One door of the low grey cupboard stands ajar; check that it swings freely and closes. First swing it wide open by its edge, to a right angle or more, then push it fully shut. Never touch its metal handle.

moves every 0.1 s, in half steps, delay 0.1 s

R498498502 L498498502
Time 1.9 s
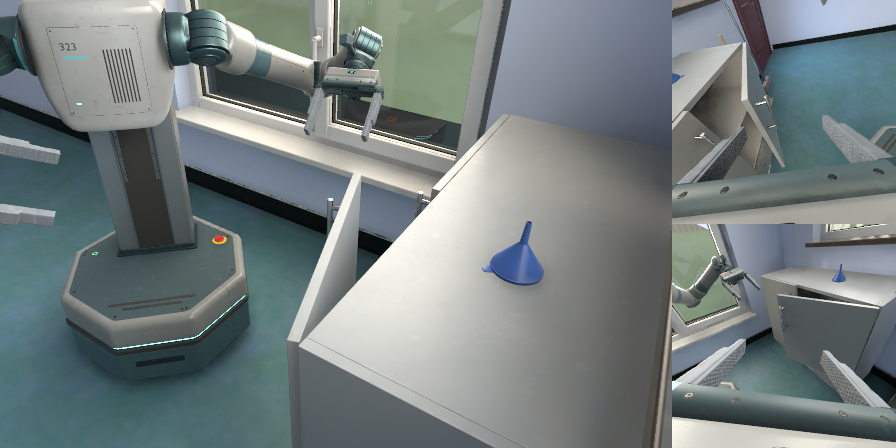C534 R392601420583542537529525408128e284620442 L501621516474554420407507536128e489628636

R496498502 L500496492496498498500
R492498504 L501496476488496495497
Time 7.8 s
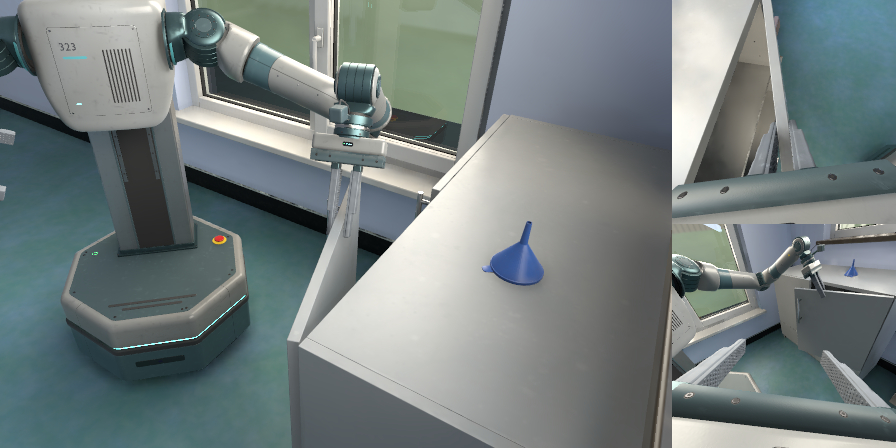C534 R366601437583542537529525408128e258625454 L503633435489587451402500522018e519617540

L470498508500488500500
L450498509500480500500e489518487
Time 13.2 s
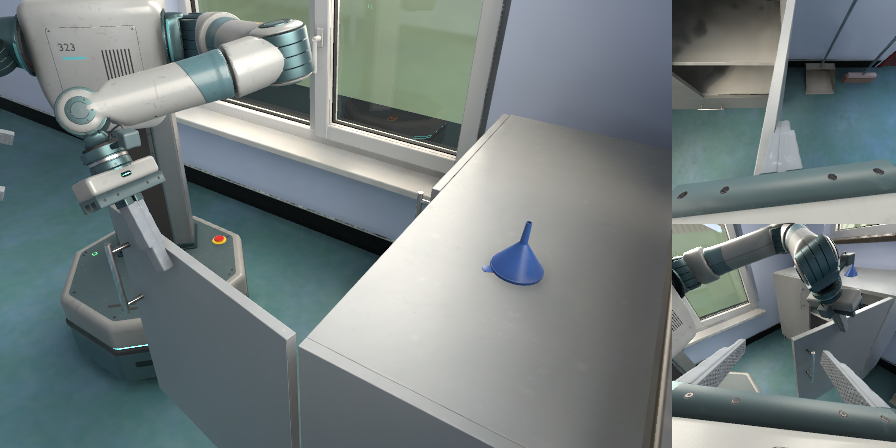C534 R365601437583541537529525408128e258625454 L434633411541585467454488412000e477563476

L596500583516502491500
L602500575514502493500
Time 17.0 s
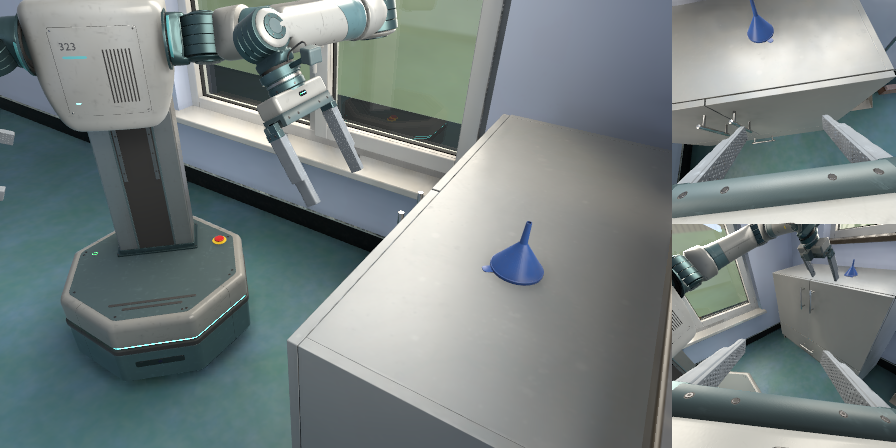C534 R365601437583542537529525408128e258625454 L502608436546584471446500416128e518556527

hold
hold
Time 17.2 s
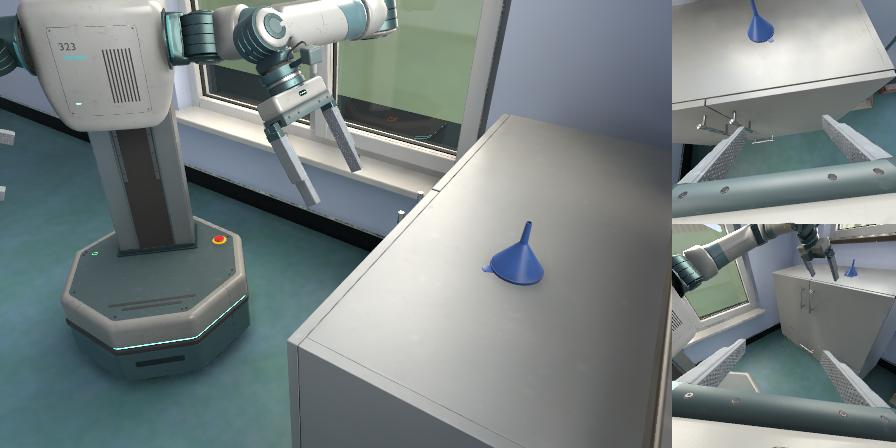C534 R366601437583542537529525408128e258625454 L502608437546584471446500416128e518556527

hold
hold
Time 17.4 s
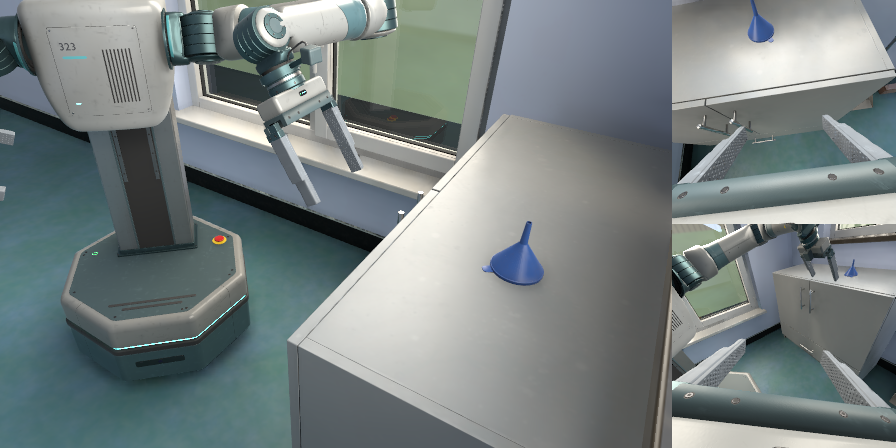C534 R366601437583542537529525408128e258625454 L502608437546584471446501416128e518556527

hold
hold
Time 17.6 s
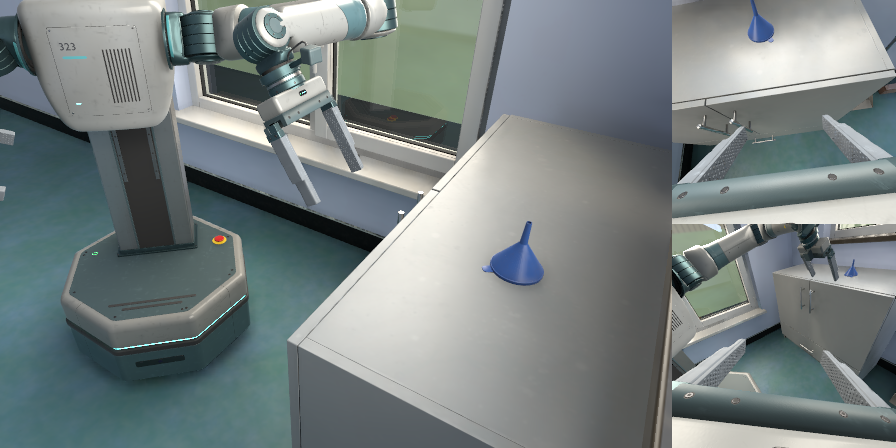C534 R366601437583542537529525408128e258625454 L502608437546584471446501416128e518556527

hold
hold
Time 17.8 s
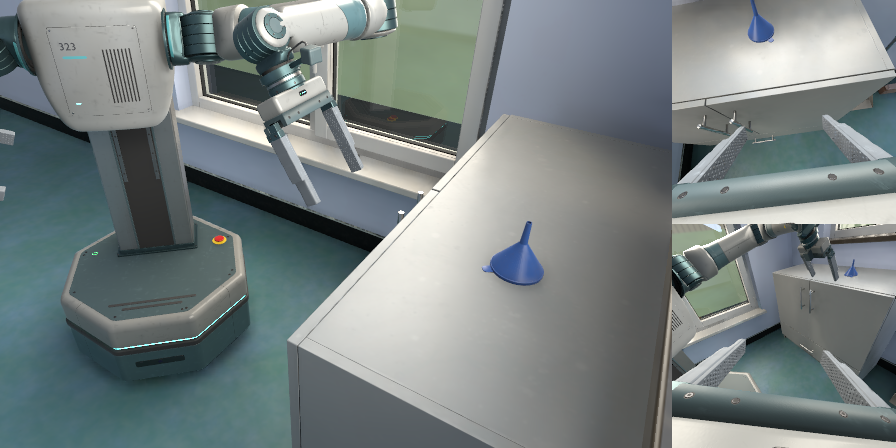C534 R366601437583542537529525408128e258625454 L502608437546584471446501416128e518556527

done
